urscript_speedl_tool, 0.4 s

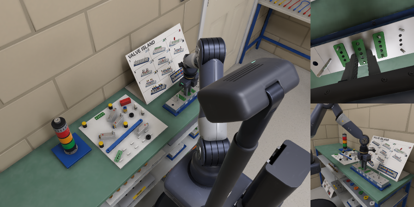R 180 1046 975, 1 100 0, 69 -1 72, 21. Base. Camera 1904, 0 76 65, 100 0 0

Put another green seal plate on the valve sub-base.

speedl(in_tool([0.000, -0.001, 0.016, 0.00, 0.00, 0.00]), a=5)
rq_move(255)
set_base([0.000, 0.000, 0.000])
